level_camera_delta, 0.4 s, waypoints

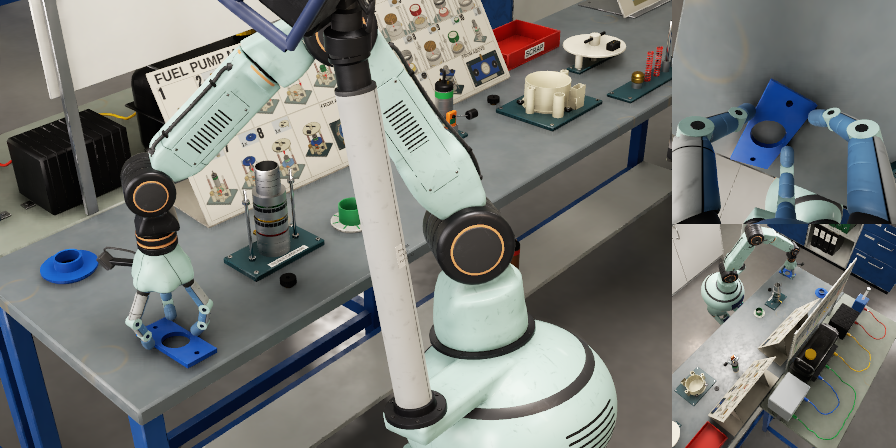R -301 890 1200, 0 100 0, 67 0 74, 63, tips 0 -44 146, 30 23 145, -30 22 145. Base. Camera 910, -3 51 86, 100 5 0

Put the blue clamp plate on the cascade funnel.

R500459500500498500485t500513497i495492498m504493499 B500500500
